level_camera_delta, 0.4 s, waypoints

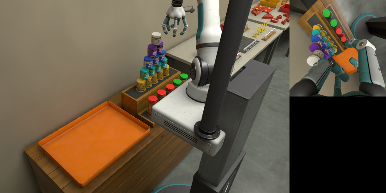R 192 574 1385, 0 100 0, -63 0 -78, 62, tips 0 28 100, 43 -14 147, 26 36 147, -27 36 146, -43 -14 147. Base. Camera 1141, 2 61 79, 100 -4 0

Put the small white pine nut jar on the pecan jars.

done
